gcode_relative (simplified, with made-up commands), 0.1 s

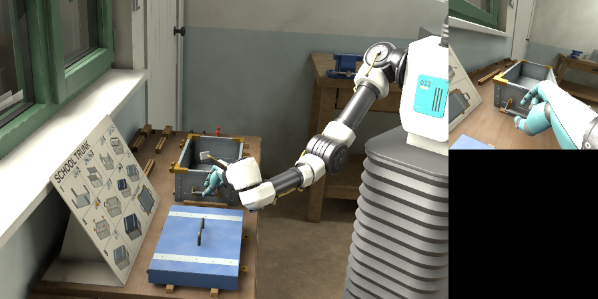R 526 -404 99, 12 -54 -83, -74 -61 29, 15, tips 15 26 124, 15 68 125, 6 44 75, -10 40 66, -22 39 59. Base. Camera 1439 550 765, -66 -65 -38, -71 70 4

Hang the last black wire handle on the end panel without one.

G91 G1 X0.6 Y0.0 Z-3.0
